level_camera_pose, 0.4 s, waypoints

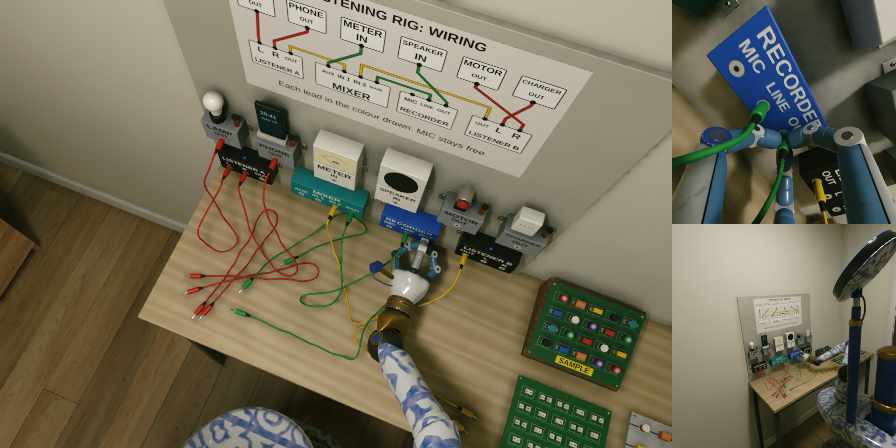R 212 1172 434, 38 5 92, 81 -49 -31, 7, tips 0 -12 131, 10 5 131, -9 6 131. Base. Camera 1282, 1 93 38, 100 -1 0
R553793359538505592581451469007t500500500i500500500m500500500 B500500500

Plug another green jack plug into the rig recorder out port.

R553793358538505592582451470012t500497500i503501500m497501500
